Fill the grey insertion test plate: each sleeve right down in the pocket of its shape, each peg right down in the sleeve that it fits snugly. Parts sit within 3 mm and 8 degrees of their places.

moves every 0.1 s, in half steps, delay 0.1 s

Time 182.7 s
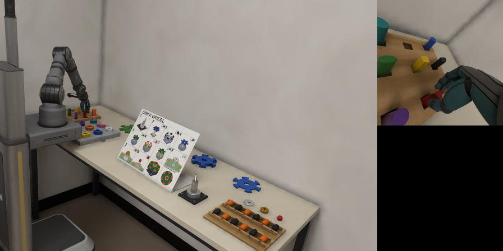C520 R344687782500600500519500598025t513521604i518557605m504560605e334582703

Ri500501500
hold
Rt500504500i500496500m500496500
Ri500496500
Ri500496500m500496500
Rt500503500i500496500m500496500
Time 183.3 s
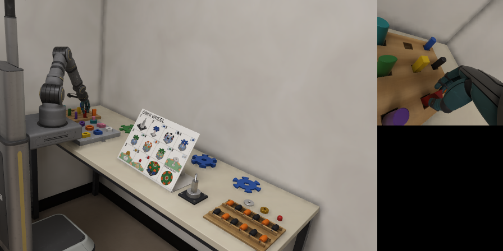C520 R344687781500600500519500598019t513524604i518555605m504556605e334582703

Rt500503500i500496500m500496500
Rt500503500i500496500m500496500
Rt500504500i500495500m500495500
Rt500499500i500495500m500495500
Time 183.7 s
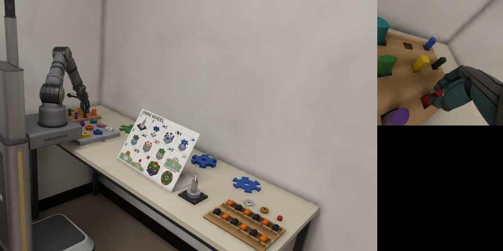C520 R344687781500600500519500598012t513527604i518551605m504552605e334582703

Ri500495500m500501500
Rt500502500i500498500m500499500
Rt501510498i500497499m500498499
Rt501515496i499495497m500496498
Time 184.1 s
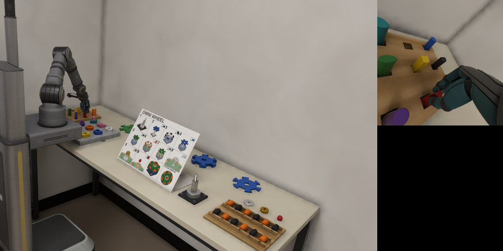C520 R344687781500600500519500598012t513525605i518547606m504551605e334582703

R506488498t501513496i499494497m500495498
R512466498i499493497m500494498
R532444495500498500500
R563428489500494500500
